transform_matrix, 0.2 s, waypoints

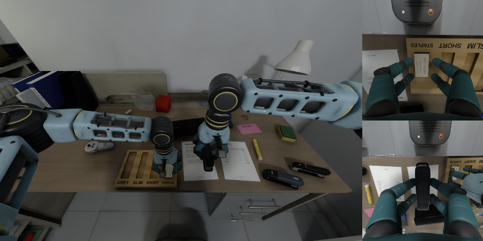R 373 -90 188, 0 1 -100, 1 100 1, 21, tips 18 -18 131, 19 19 131, -19 20 131, -19 -19 131. L 383 55 57, -1 -1 -100, 0 100 -1, 35, tips 19 26 131, 19 -26 131, -19 -26 131, -19 26 131. Base. Head 0 42. Camera 138 0 543, 74 0 -67, 0 -100 0
right matrix: -1.000 0.007 0.001 0.373 0.007 1.000 0.010 -0.090 -0.001 0.010 -1.000 0.188; gripper: 0.021; thumb: 0.018 -0.018 0.131; index: 0.019 0.019 0.131; middle: -0.019 0.020 0.131; ring: -0.019 -0.019 0.131
left matrix: -1.000 0.001 -0.013 0.383 0.001 1.000 -0.006 0.055 0.013 -0.006 -1.000 0.057; gripper: 0.035; thumb: 0.019 0.026 0.131; index: 0.019 -0.026 0.131; middle: -0.019 -0.026 0.131; ring: -0.019 0.026 0.131
base: 0.000 0.000 0.000
head: 0.001 0.732

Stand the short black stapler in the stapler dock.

right matrix: -1.000 0.007 0.002 0.374 0.007 1.000 0.010 -0.083 -0.002 0.010 -1.000 0.185; gripper: 0.006; thumb: 0.018 -0.007 0.127; index: 0.019 0.001 0.124; middle: -0.019 0.002 0.124; ring: -0.019 -0.003 0.125
left matrix: -1.000 0.002 -0.014 0.377 0.002 1.000 -0.005 0.085 0.014 -0.005 -1.000 0.099; gripper: 0.037; thumb: 0.019 0.027 0.131
head: 0.002 0.732
